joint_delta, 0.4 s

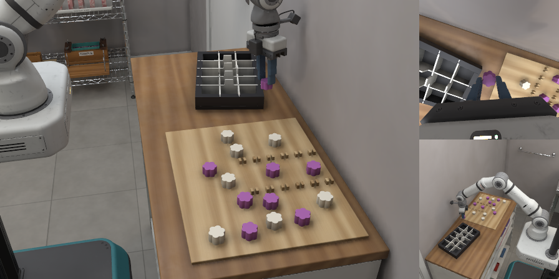R joints -4 46 83 -6 48 -14, 694 27 113, 4 -7 -100, 37 -93 9, 31. Torso joints 544. Base. Camera 325 -1080 723, 15 80 -57, 98 -19 -1

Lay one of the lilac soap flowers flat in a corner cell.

R434480562469455477495 B500500500
